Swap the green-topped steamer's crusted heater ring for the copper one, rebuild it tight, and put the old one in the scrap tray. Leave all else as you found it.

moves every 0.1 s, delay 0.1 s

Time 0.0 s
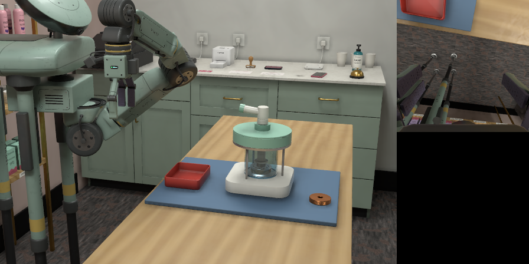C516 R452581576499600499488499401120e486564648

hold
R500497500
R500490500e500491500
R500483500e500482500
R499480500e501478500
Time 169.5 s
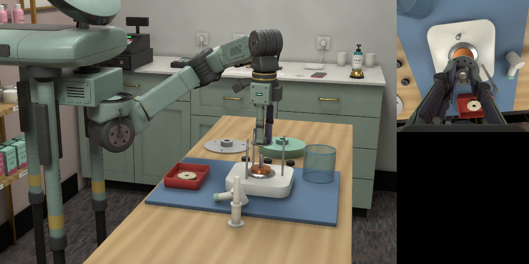C516 R544602593500600500462500408021e507568671

R500517500
R500513500
R500511500
R500510500
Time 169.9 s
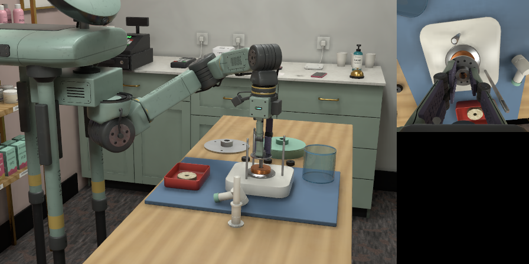C516 R544610593500600500462500408021e508571673

R500510500
R500511500
R500511500
R500510500
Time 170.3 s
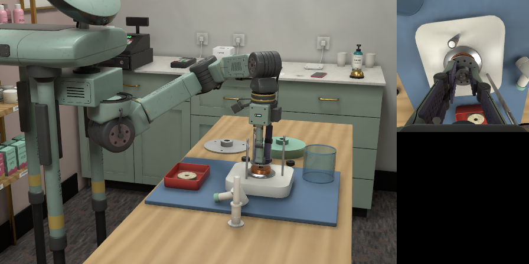C516 R544615593500600500462500408021e508574674

R500506500
hold
hold
R500501500500500500514
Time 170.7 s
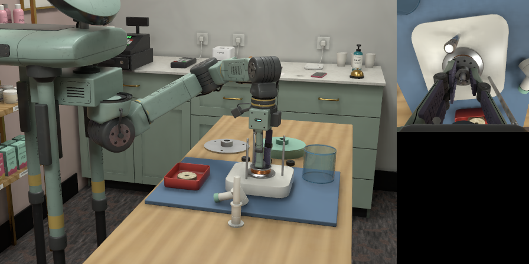C516 R544617593500600499462500408021e509575674

hold
hold
hold
hold
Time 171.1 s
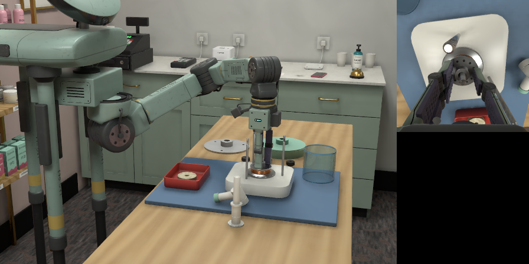C516 R544617593500600499462500408036e509575674

hold
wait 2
R500489500e497491498
R500478500
R500467500
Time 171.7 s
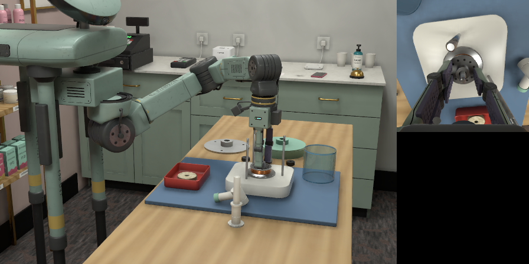C516 R544615593500600499462499408036e508574674

R500464500
R500461500
R501463500
R505466502501499500500
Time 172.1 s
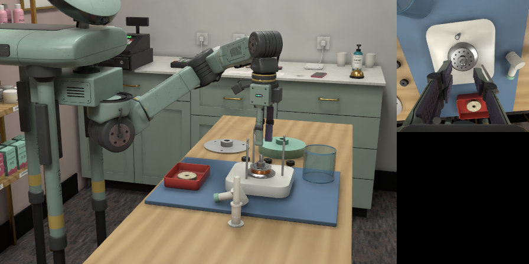C516 R544599593500600499462499408036e507567671

R512472503501498500540
R526483508500495500540
R539493512500492500540
R546504515500491500540
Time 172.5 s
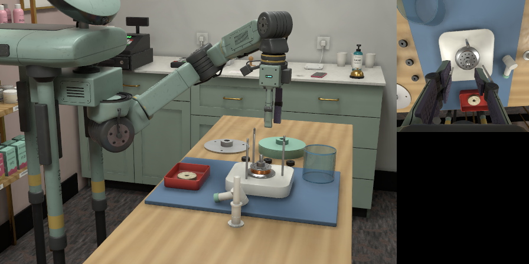C516 R551589595500600500467500406043e506563666

R547513515500492499540
R544521514500492499540
R542526513500492499539
R541530513500492499500
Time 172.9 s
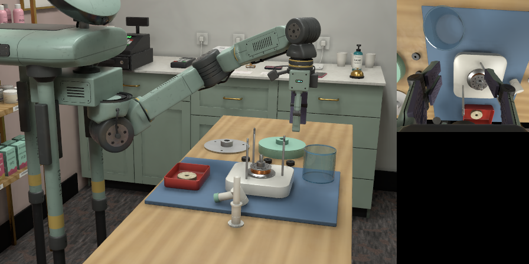C516 R570595601499600499478499402077e511567661

R539532512501493499500
R530529509501495499500
R522523506500496499500
R512514503
